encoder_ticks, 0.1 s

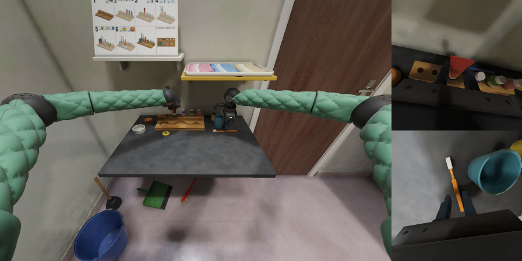R joints 96 41 -101 94 -91 78 -37, 865 -197 52, 10 1 -99, 99 0 10, 26. L joints 96 37 -101 92 46 -57 -108, 1014 155 115, 77 0 -64, -1 -100 0, 31. Torso joints 538. Base. Head 0 34. Camera 153 0 514, 82 0 -58, 0 -100 0
3145,2514,897,3121,1015,2940,1632,26,3136,2465,895,3092,2575,1395,815,31,538,0,0,2048,2048,2440

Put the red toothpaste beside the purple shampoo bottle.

3145,2514,897,3120,1015,2940,1632,26,3133,2466,895,3091,2572,1397,817,20,538,0,0,2048,2049,2440
